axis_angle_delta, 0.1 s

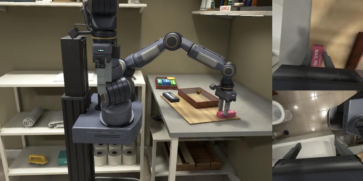R 67 -485 328, 0 0 -100, 0 100 0, 110. L 602 0 41, 0 0 -100, -31 95 0, 35. Base. Camera 177 -1148 531, -3 95 -32, 100 3 1

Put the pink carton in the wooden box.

right rotation: -0.70 -0.72 0.01 0.1
left position: 0.0 0.1 0.5; gripper: 3.3
base: 0.0 0.0 0.0
